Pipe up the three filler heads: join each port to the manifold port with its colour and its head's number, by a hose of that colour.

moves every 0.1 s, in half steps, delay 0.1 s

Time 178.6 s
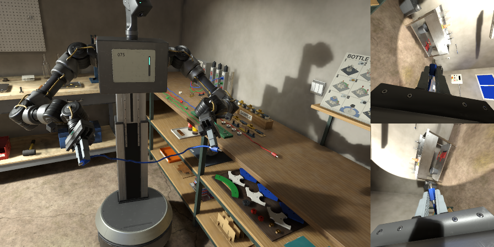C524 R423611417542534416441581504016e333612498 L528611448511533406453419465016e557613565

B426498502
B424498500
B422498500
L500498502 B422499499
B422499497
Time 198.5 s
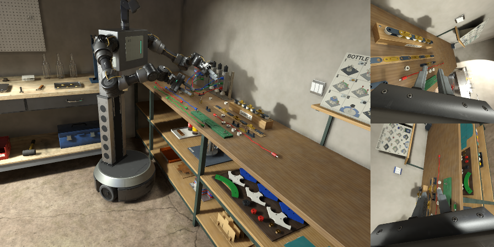C524 R510611607588543479453572449025e397606598 L562612704567543439484428432025e501607811

B505500409
B505500412
B505500413
B505500415
B505500419
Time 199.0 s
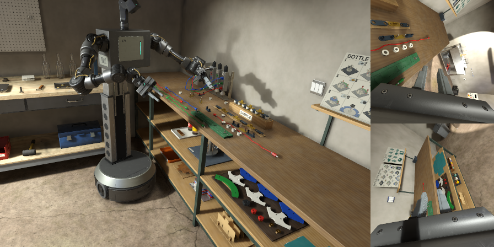C524 R464611571577543453440572466025e353606598 L543612647545543421464428441025e519607767

B505500423
B505500425
B504500430
B504500434
R502498502 L502498502 B503500439
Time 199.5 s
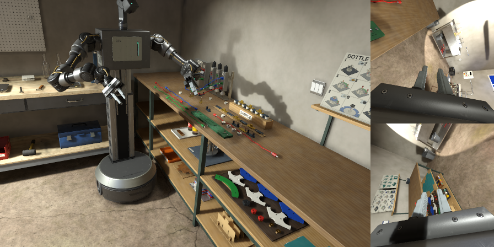C524 R418612553562543434433572484025e318606608 L515612605522543412450428452025e522607727

B503500445
B503500450
L502500502 B503500456
R502500500 L502500502 B503500462
R502500500 B502500468
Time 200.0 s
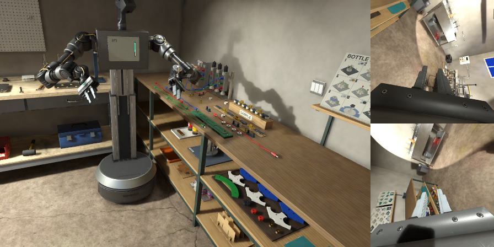C524 R385611548549543424431572496025e295606621 L489612582506543410442428462025e518607698

B502500474
R504500501 L502500502 B501500480
B501500486
L504500503
R502498500 B503500498
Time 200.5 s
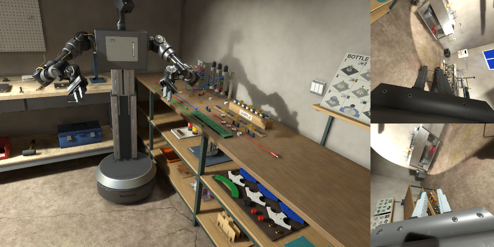C524 R371611547543543420431572501025e286606629 L477612574499543410439428467025e515607686

B508500500
B516500500
B524500500
B533500499
B541500498
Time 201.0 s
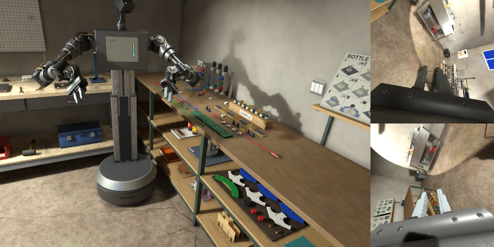C524 R373611541543542420431572501025e287606623 L480611568499542409439428467025e516607681

B547500498
B554500499
B560500499
B564500499
B568500499
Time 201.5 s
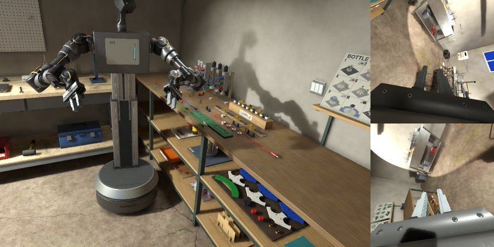C524 R379611515543542420431572501025e293606599 L486611541499543410439428467025e522607656

B572500499
B575500500
B575500500
B576500500
B575500499
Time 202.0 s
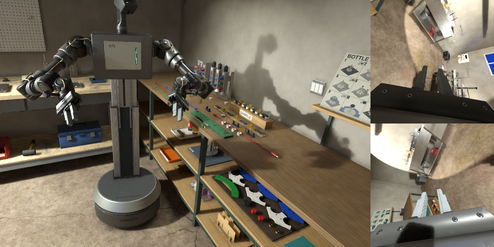C524 R388611478543543420431572502025e302606563 L494612504499543410439428467025e531607620

B574500500
L500500500 B571500500
B569500500
B564500499
B558500500
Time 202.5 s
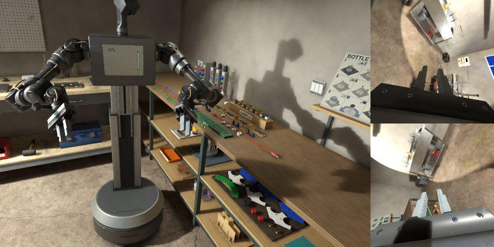C524 R397611442543543420431572502025e310606527 L503612469499543410439428467025e540607584

B553500500
B545500500
B539500500
B532500500
B524500500
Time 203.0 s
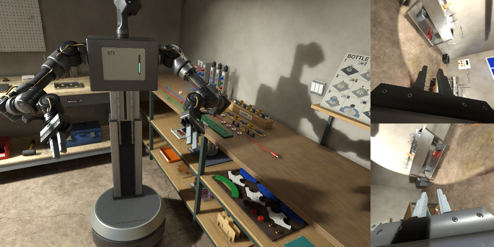C524 R402612419543543420431572502025e317606502 L509612445499543410439428467025e546607558

B515500500
hold
B501500503
B500500509
B501500517
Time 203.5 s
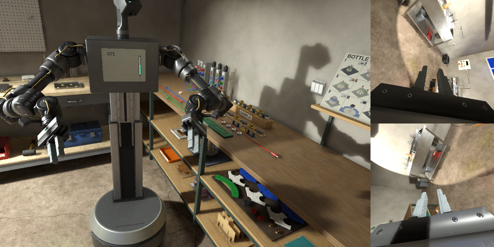C524 R403611414543543420431572502025e318606496 L510611440499543410439428467025e548607551

B502500525
R505502497 L505504497 B503500531
R504500499 B503500536
R504498503 L503498505 B503500542
B503500548
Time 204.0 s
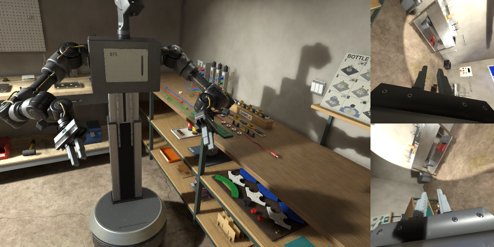C524 R423611412550543425431572495025e328606486 L526612449508543410443428461025e552607563

B504500554
B504500559
R504502499 L502502498500498502500 B505500564
L502500500 B505500569
B506500574
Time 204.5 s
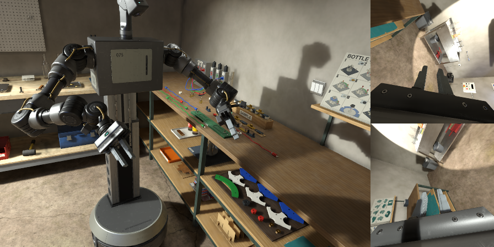C524 R463612416565543437434572481025e353606470 L556612474526543414453428450025e558607588

R500498502 B506500578
L502500502 B506500582
R502498502500498500500 L502500502 B506500584
B506500586
B507500588
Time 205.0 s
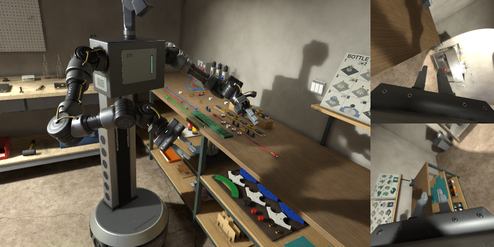C524 R514611435580543458442572463025e393606456 L588612516550543424469427439025e557607626

B507500590
L500500502 B507500591
R500500500 B507501592
B507501590
B507501589
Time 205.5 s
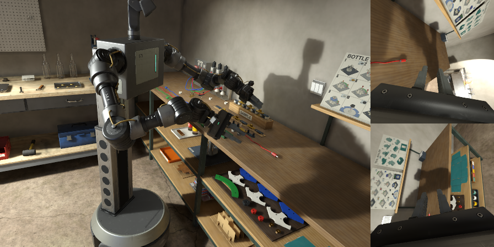C524 R564611472589543486457572446025e442606453 L607612572571543444490427432025e543607666

B506501588
B506501587
B506501585
B506501580
B506501578
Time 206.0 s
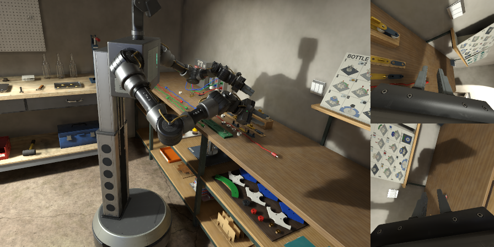C524 R597611520589543514475572435025e487606466 L608612629585543468511427432025e519607700

B506500574
L498498498 B506500570
B505500565
R498498498 B504500561
L500500498 B504500555
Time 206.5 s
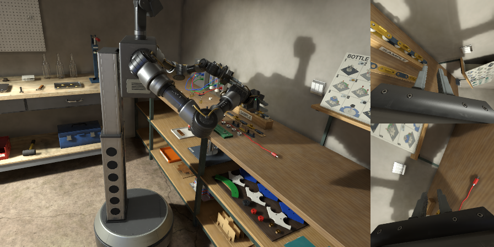C524 R613611566583543535492572431025e521606486 L596612674590543490528427437025e491607721

B504500549
R498500498 B503500543
B502500536
R499500496 L500498498 B502500530
B502500524
